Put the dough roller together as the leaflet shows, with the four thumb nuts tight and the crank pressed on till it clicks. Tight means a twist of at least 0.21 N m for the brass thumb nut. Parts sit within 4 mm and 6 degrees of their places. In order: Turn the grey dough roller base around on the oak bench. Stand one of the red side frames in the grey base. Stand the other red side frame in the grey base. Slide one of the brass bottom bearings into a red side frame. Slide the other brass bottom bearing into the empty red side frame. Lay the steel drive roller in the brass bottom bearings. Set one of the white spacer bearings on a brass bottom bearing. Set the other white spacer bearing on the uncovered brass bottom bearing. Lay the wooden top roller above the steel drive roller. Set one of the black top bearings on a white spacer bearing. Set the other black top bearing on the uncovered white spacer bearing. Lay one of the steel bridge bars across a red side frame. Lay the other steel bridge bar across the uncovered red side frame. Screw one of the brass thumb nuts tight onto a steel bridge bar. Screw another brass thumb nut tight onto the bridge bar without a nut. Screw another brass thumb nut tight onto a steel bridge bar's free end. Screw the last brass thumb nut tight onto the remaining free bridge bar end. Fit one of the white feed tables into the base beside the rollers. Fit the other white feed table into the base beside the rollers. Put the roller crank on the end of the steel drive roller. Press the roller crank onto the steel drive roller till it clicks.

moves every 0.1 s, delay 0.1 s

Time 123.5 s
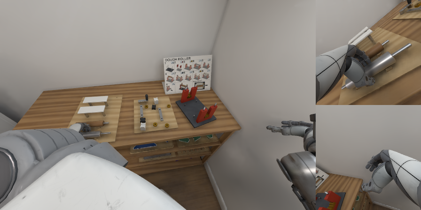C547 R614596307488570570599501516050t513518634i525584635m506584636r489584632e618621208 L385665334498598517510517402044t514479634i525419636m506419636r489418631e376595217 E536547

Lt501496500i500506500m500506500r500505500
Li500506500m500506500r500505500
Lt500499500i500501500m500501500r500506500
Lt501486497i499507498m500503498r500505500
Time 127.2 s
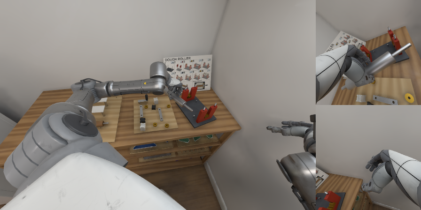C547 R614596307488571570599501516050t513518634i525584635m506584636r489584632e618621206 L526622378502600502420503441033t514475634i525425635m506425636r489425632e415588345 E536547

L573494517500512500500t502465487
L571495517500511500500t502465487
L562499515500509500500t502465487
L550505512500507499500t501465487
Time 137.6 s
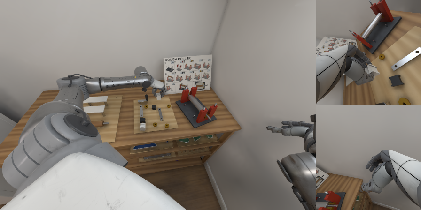C547 R614596307488571570599501516050t513518634i525584635m506584636r489584632e618621206 L500644405497598518401500485024t515469634i525429635m507429635r488431632e405581343 E536547

L540458477500519500500t501479494
L544462475499522500500t501479494
L546468475499524500500t501479493
L548476474499526499500t501479493
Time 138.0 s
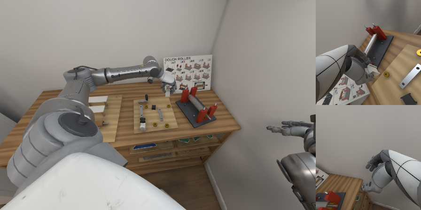C547 R614596307488571570599501516050t513518634i525584635m506584636r489584632e618621207 L516628396502598518401500512024t515469634i525429635m507429635r488431632e413575349 E536547

L549483473500528499500t501479493
L550487472500530500500t501479493
L550488473500530500500t501479494r501505498
L551488473499529500500t501479494
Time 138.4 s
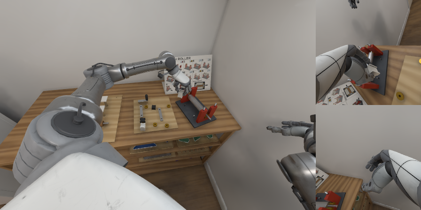C547 R614596307488571570599501516050t513518634i525584635m506584636r489584632e618621206 L539622385510598515417500555024t515469634i525429635m507429635r488431632e436576357 E536547

L551489472499528500500t501479493
L553490471500526500500t501479493r500504499
L553492471500524500500t501479493
L549495473500521500500t501479493
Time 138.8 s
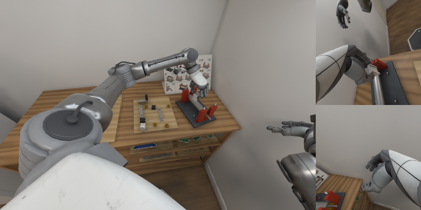C547 R614596307488571570599501516050t513518634i525584635m506584636r489584632e617621206 L558618375514598510440500580024t515469634i525429635m507429635r489431631e455576359 E536547

L542501476500517500500t501479493e556496492
L531509482501512500500t501479493e543497492
L520516488501508500500t501479493
L508519494500504499500t501479493
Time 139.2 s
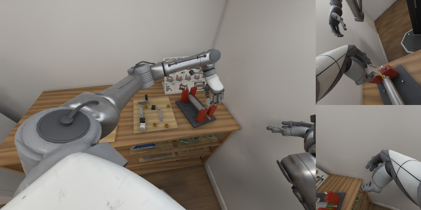C547 R613596306488570570599501516050t513518634i525584635m506584636r489584632e617621207 L574620367515599507459500591024t515469634i525429635m507429635r488431632e477574357 E536547

L501518498t501479493
L498511500t501479493
L498504500t501479493
L499499499t501479493
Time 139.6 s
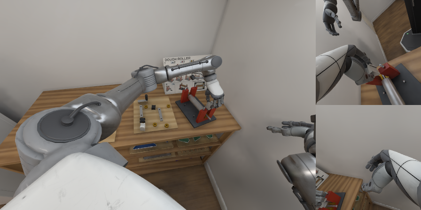C547 R613596306488570570599501516050t513518634i525584635m506584636r489584632e617621206 L576627366516598506461501592024t515469634i525429635m507429635r488431632e481578355 E536547

Lt501479493
Lt501479493
Lt501479493
L498499500t501479493
L497499500t500479493
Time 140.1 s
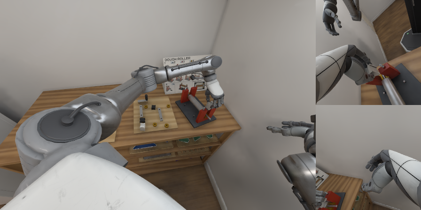C547 R613596306488570570599501516050t513518634i525584635m506584636r489584632e617621206 L576627366516598506461501592024t515469634i525429635m507429635r488431632e480578355 E536547

Lt500479493
Lt500479493
Lt500479493
Lt500479493
L500500500t500479493
L500501500501502500500t500479493
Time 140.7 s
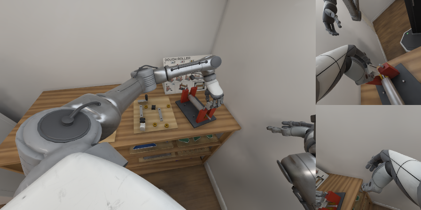C547 R613596306488570570599501516050t513518634i525584635m506584636r489584632e617621206 L575627366516598506461501592024t515469634i525429635m507429635r488431632e480578355 E536547

L501503499t500479493
L500503499501502500500t500479493
L499504499t500479493
L499504499t500479493
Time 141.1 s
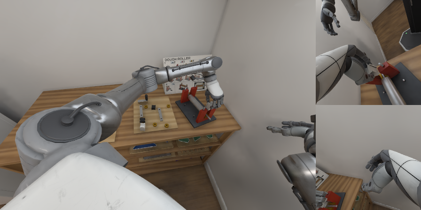C547 R613596306488570570599501516050t513518634i525584635m506584636r489584632e617621206 L576628366516598507463500593024t515469634i525429635m507429635r488431632e481578355 E536547

L499504499t500479493
L499503499t500479493
L499503499t500479493
Lt500479493
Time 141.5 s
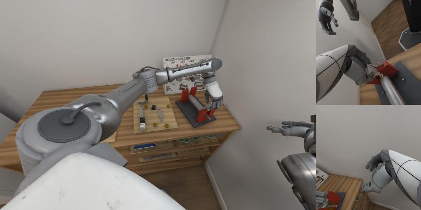C547 R613596306488570570599501516050t513518634i525584635m506584636r489584632e617621206 L576630366516598507464499593024t515469634i525429635m507429635r488431632e482579354 E536547

Lt500479493
Lt500479493
Lt500479493
L499503499t500479493r501505498
L499513499t500479493
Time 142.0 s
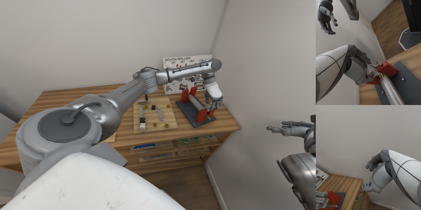C547 R613596306488570570599501516050t513518634i525584635m506584636r489584632e617621206 L576631366516598507464499593024t515469634i525429635m507429635r488431632e482579354 E536547

L499522498t500479493
L498526498t500479493r500504499
L498524499t500479493
L499517499500500500500t500479493
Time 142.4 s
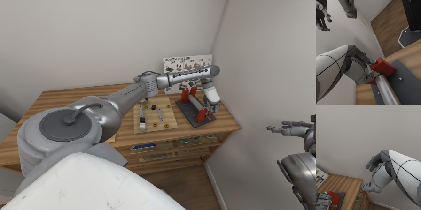C547 R613596306488570570599501516050t513518634i525584635m506584636r489584632e617621206 L576640366516598507464500593024t515469634i525429635m507429635r489430631e482583353 E536547

L499509499t500479493
Lt500479493r500505498
Lt500479493
Lt500479493
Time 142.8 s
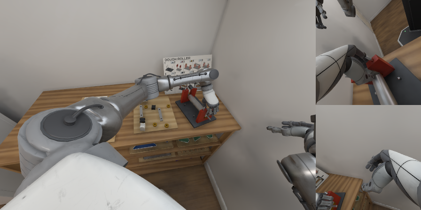C547 R613596306488570570599501516050t513518634i525584635m506584636r489584632e617621206 L576644366516598507464500593024t515469634i525429635m507429635r489431631e483585351 E536547

Lt500479493r500504499
L499500499t500488497i499506498m500503499r500502499
Lt500499500i500501500m500501500r500501500
Lt500501500i500499500m500499500r500499500
hold
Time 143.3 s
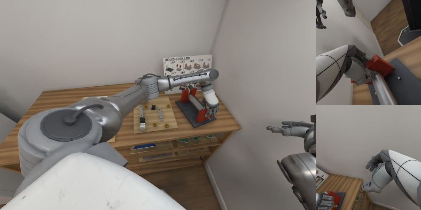C547 R613596306488570570599501516050t513518634i525584635m506584636r489584632e617621206 L576644366516598507464500593026t515471634i525428635m507428635r488430631e483586351 E536547

Lt500500499i500499500m500499500r500499500
Li500499500m500499500r500499500
L499496499t499504500i500496500m500496500r500495500
L499488499t499506500i500495500m500495500r500493500
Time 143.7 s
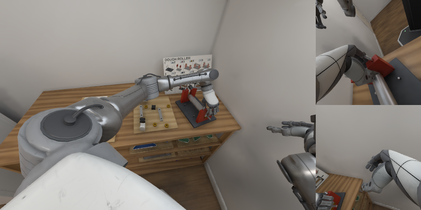C547 R613596306488570570599501516050t513518634i525584635m506584636r489584632e617621206 L576644366516598507464500593029t515472633i525427635m507427635r488428631e483586351 E536547

L498476499t499504500
L496463499500499500500i500499500e496482508
L491457498499498501500e490479510
L482457497499495501500
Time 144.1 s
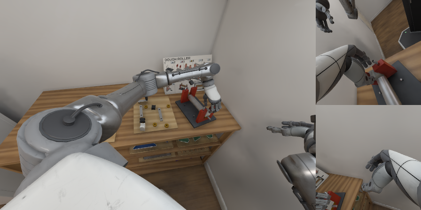C547 R613596306488570570599501516050t513518634i525584635m506584636r489584632e617621206 L575633366516598507463499593038t514476634i525422635m507422635r488422631e481582353 E536547

L469464494498491502500t500500501
L455472492498487503500
L445482491497484504500
L439489490496482505500
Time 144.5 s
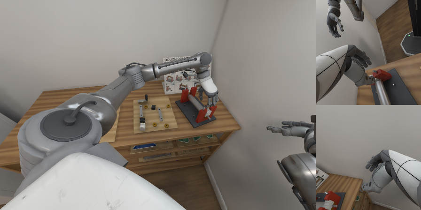C547 R613596306488570570599501516050t513518634i525584635m506584636r489584632e617621206 L561620363512599507450499587038t514477634i525423635m507422635r488422631e466577358 E536547

L437497490495480505500
L437503490495479505500e432494494
L437508489494477505500
L437511489494476505500
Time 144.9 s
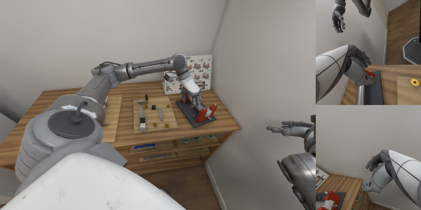C547 R614596307488570570599501516050t513518634i525584635m506584636r489584632e617621206 L536619359504600504428500569038t514476634i525423635m507422635r488422631e438575358 E536547

L437514489493476505500
L438515490493477504500
L441517491493479503500
L444521491494481503500
